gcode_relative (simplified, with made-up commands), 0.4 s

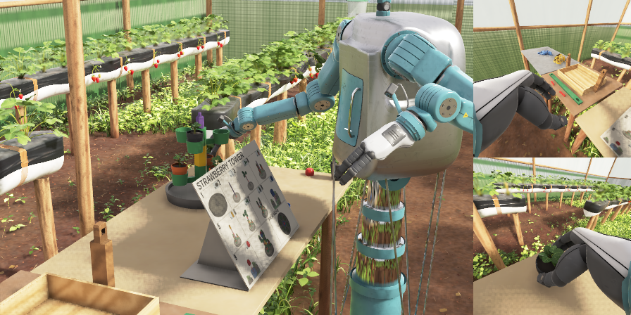R 479 -603 817, 57 6 -82, 11 -99 0, 48, tips 15 13 124, 21 77 125, 4 76 126. L 280 522 1111, 49 -41 -76, -65 -76 0, 53, tips 15 -13 124, 21 -81 125, 4 -81 125. Base. Camera 651 1690 1520, -11 -95 -30, -99 12 0

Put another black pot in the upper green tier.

T1 G91 G1 X17.6 Y12.8 Z65.4 A0.2 B0.2 C10.9 S33.6
T2 G91 G1 X0.0 Y0.0 Z0.0 A0.0 B0.0 C0.0 S53.4
